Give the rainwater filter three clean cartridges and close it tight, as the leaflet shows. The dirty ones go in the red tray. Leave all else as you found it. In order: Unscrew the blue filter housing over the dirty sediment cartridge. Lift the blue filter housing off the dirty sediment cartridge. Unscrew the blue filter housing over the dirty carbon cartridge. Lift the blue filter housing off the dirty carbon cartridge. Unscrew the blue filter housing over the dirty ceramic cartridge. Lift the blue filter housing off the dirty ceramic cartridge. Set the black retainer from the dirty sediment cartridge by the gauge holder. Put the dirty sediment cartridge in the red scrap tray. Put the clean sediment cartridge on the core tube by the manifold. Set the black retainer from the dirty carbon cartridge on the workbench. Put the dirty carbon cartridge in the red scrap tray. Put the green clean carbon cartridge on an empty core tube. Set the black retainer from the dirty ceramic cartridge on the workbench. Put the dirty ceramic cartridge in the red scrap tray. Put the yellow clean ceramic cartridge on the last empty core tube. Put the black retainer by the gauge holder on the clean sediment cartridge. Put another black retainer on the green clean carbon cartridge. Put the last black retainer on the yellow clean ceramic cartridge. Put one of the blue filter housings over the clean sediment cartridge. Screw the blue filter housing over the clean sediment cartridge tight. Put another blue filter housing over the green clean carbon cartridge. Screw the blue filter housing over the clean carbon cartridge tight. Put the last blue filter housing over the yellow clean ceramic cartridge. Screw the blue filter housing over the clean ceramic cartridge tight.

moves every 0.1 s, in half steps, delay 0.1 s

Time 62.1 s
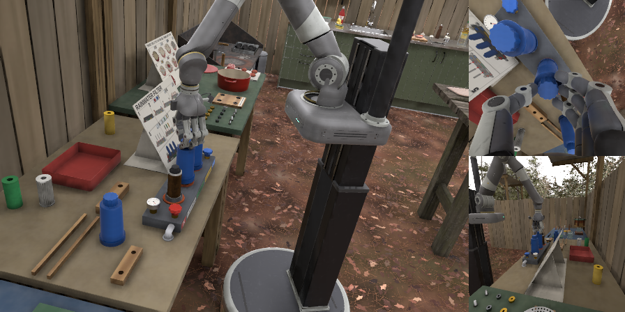C529 R476647543500600500576500435036t500471675i530523676m500531679r470522676e529502578

R500496500500422500500
R500498500500464500500
R500492500
R500482500
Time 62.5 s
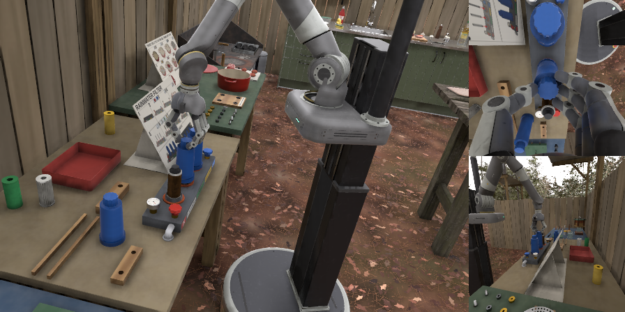C529 R476646543500600500597500476036t500471675i530523676m500531679r470522676e529503581

R502480500
R502488500500500500500
hold
hold
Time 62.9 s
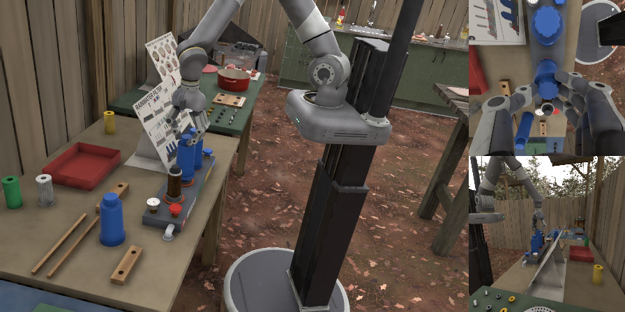C529 R476644543500600500597500476036t500471675i530523676m500531679r470522676e531502581

R500472500500510500500
R500444500500518500500
R502422500500524500500
R500412500500528500500
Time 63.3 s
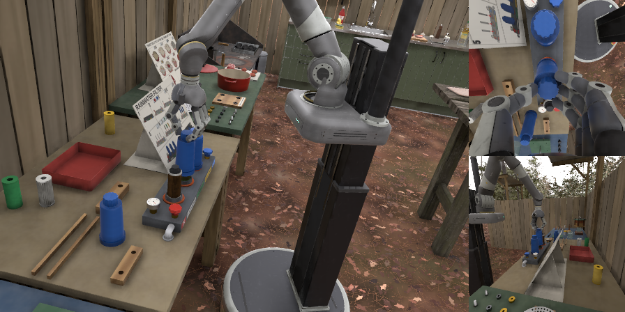C529 R476636543500600500594500467036t500471675i530523676m500531679r470522676e539496579

R498408500500530500500
R498410500500534498500
R490414503500554498500
R478424506500576498500
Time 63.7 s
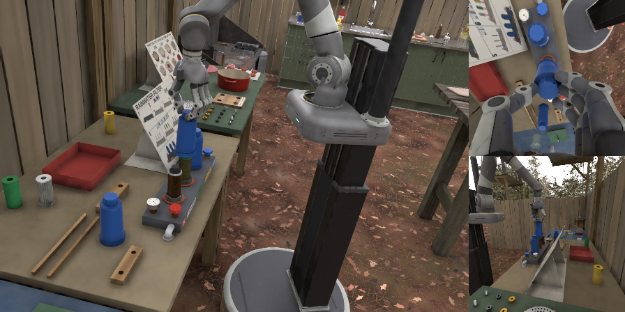C529 R475613543499600500578501437036t500471675i530523676m500531679r470522676e551488574

R457446510500590498500
R439474515500596500500e468514501
R435508520500596500500
R441532519500594500500
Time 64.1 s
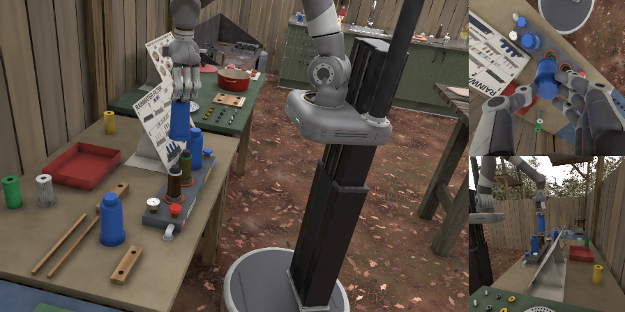C529 R465606545500600500525500403036t500471675i530523676m500531679r470522676e546491573

R449546514500592500500
R453552510500594502500
R457558510500594502500
R461560511500592502500
